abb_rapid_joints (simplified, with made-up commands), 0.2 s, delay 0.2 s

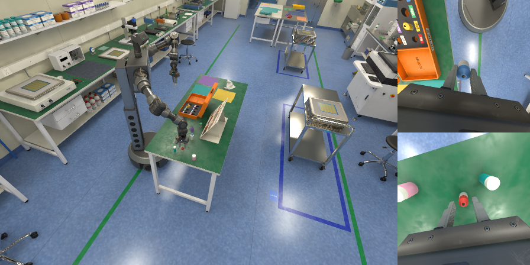R joints 81 72 -123 79 -49 5 38, 388 -632 56, 0 0 -100, -88 48 0, 40. L joints 111 26 -122 136 -61 -2 -121, 380 200 242, 0 0 -100, -70 71 0, 29. Torso joints 844. Base. Camera 287 -1807 1377, 15 71 -69, 99 -15 5
T_ROB_R: MoveAbsJ [81.2,72.1,-122.9,79.0,-48.9,4.7,37.8], v10, fine, tool0;
T_ROB_R: g_MoveTo 39.6;
T_ROB_L: MoveAbsJ [111.1,26.3,-121.8,135.8,-61.2,-1.9,-121.5], v10, fine, tool0;
T_ROB_L: g_MoveTo 29.4;
Set_torso [844.2];
Set_base [0.0,0.0,0.0];

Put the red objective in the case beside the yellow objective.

T_ROB_R: MoveAbsJ [77.6,70.5,-122.9,76.9,-45.4,5.1,38.2], v80, fine, tool0;
T_ROB_L: g_MoveTo 25.9;
